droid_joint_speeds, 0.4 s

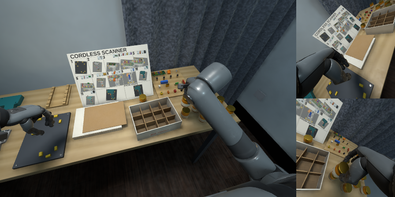R joints 4 35 -9 135 14 -100 43, 485 -289 170, -1 -1 -100, 96 -29 0, 20, tips 16 22 123, 26 71 125, 6 45 63, -14 42 57. L joints 31 114 -50 137 82 -27 18, 465 305 164, -2 1 -100, -87 50 2, 20, tips 16 -29 123, 25 -65 125, 6 -65 125, -13 -40 67. Torso joints 658. Base. Camera 127 -18 612, 66 -15 -74, -22 -97 0

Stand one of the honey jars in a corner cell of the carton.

[0.17, 0.06, 0.00, -0.14, 0.38, 0.25, -0.48, 0.95, 0.000, 0.000, 0.000, 0.000, 0.000, 0.000, 0.000, 0.000, 0.000, 0.000, 0.000, 0.000, 0.00, 0.00, 0.00, 0.00, 0.00, 0.00, 0.00, 0.79, 0.000, 0.000, 0.000, 0.000, 0.000, 0.000, 0.000, 0.000, 0.000, 0.000, 0.000, 0.000, 0.000, 0.000, 0.000, 0.000]
